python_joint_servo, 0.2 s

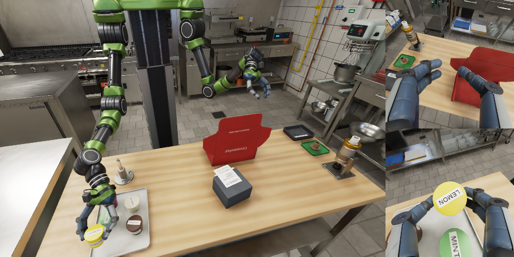R joints 20 35 55 52 -48 53, 827 -430 81, 72 -33 -60, -42 -91 0, 45, tips 0 -31 145, 12 31 147, -12 32 146. L joints 32 17 124 64 -103 75, 597 361 308, 82 1 -58, 0 -100 0, 30, tips 0 24 146, 12 -23 146, -12 -23 146. Torso joints 640. Base. Camera 1188 -241 672, -75 31 -58, 39 92 -1
right.servo_j([0.345, 0.608, 0.961, 0.906, -0.841, 0.930])
right.gripper.move(0.045)
right.move_thumb(0.000, -0.031, 0.145)
right.move_index(0.012, 0.031, 0.147)
right.move_middle(-0.012, 0.032, 0.146)
left.servo_j([0.565, 0.302, 2.164, 1.119, -1.798, 1.312])
left.gripper.move(0.030)
left.move_thumb(0.000, 0.024, 0.146)
left.move_index(0.012, -0.023, 0.146)
left.move_middle(-0.012, -0.023, 0.146)
torso.move(0.640)
base.move(0.000, 0.000, 0.000)

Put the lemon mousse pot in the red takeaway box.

right.servo_j([0.309, 0.504, 1.223, 0.808, -0.944, 1.085])
right.gripper.move(0.029)
right.move_thumb(0.000, -0.025, 0.144)
right.move_index(0.012, 0.025, 0.146)
right.move_middle(-0.012, 0.028, 0.146)
left.move_thumb(0.000, 0.025, 0.146)
left.move_index(0.012, -0.023, 0.147)
left.move_middle(-0.012, -0.023, 0.147)
